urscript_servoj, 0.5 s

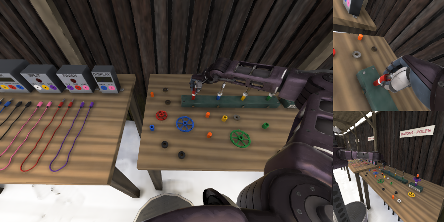R joints 86 69 -100 99 -115 44 -144, 538 -318 100, 1 0 -100, 100 9 1, 15, tips 13 24 105, 20 52 105, 5 53 105, -9 36 47, -18 35 43. Torso joints 693. Base. Camera 122 -28 557, 58 -20 -79, -33 -95 0
servoj([1.4974, 1.2036, -1.7366, 1.7198, -2.0070, 0.7711, -2.5179])
rq_move(207)
set_thumb([0.013, 0.024, 0.105])
set_index([0.020, 0.052, 0.105])
set_middle([0.005, 0.053, 0.105])
set_ring([-0.009, 0.036, 0.047])
set_little([-0.018, 0.035, 0.043])
set_torso([0.693])
set_base([0.000, 0.000, 0.0000])

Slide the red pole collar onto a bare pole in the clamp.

servoj([1.5807, 1.1834, -1.6882, 1.7376, -1.9051, 0.8839, -2.6028])
rq_move(95)
set_thumb([0.013, 0.007, 0.105])
set_index([0.020, 0.070, 0.105])
set_middle([0.005, 0.071, 0.105])
set_ring([-0.008, 0.034, 0.051])
set_little([-0.019, 0.034, 0.046])
